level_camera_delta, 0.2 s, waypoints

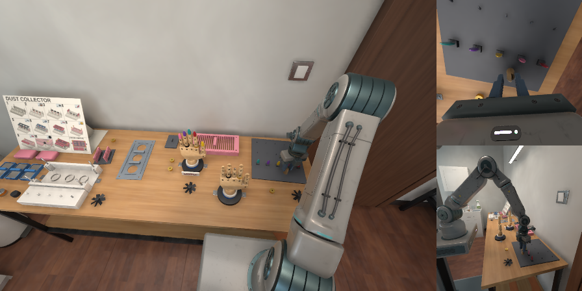R 340 729 498, 0 100 0, 98 0 19, 25. Base. Camera 785, 0 75 66, 100 0 0

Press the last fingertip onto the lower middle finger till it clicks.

R500500500500500500475 B500500500
